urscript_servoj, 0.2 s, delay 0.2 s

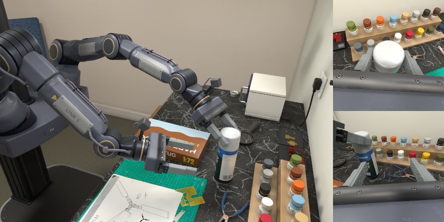R joints 0 54 -10 81 -40 -36 17, 759 -170 160, 92 34 -21, 34 -94 -1, 90. L joints -18 80 -4 24 -13 25 -4, 846 -50 174, 78 -31 -54, -37 -93 0, 60. Torso joints 458. Camera 885 -708 637, -30 80 -52, 93 36 2
servoj([-0.0039, 0.9475, -0.1818, 1.4177, -0.7020, -0.6289, 0.2930]) # right
rq_move(47) # right
servoj([-0.3119, 1.3958, -0.0618, 0.4167, -0.2182, 0.4371, -0.0732]) # left
rq_move(117) # left
set_torso([0.458])

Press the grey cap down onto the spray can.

servoj([-0.3094, 1.3964, -0.0631, 0.4302, -0.2187, 0.4237, -0.0723]) # left
rq_move(47) # left
